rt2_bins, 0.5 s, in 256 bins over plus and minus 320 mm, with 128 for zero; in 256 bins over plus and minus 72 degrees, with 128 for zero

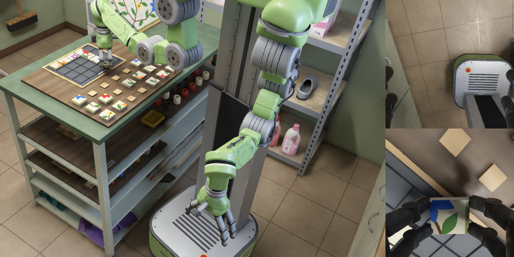R 85 -616 64, 0 1 -100, 57 82 0, 41, tips 18 -28 146, 18 29 146, -18 29 146, -18 -29 146. L 370 271 50, 0 0 -100, 0 -100 0, 126, tips 18 74 147, 18 -74 147, -18 -74 147, -18 74 147. Base. Camera 967 660 1034, -58 -48 -66, -69 72 8

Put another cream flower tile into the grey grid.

0 119 118 126 128 128 198 202 128 128 128 128 128 128 128 128 128 128 128 128 128 128 128 128 128 128 0 128 128 128 128 128 128 128 128 128 128 128 128 128 128 128
